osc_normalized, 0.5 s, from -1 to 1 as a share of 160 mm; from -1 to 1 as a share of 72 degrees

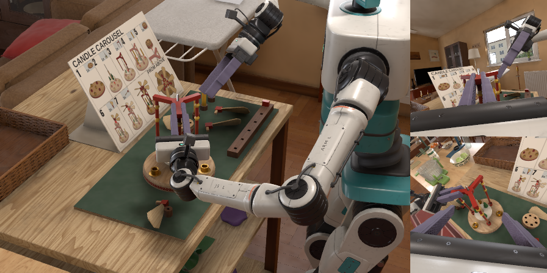R 442 49 236, 54 51 -67, 31 -86 -41, 128. L 496 155 231, 29 -93 22, -95 -30 0, 13. Base. Camera 119 1633 1109, 17 -83 -53, -98 -20 0

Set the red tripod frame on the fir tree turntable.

[0.000, 0.000, 0.000, 0.000, 0.000, 0.000, -1.00, 0.000, 0.000, -0.056, 0.000, 0.000, 0.000, 0.89, 0.000, 0.000, 0.000]
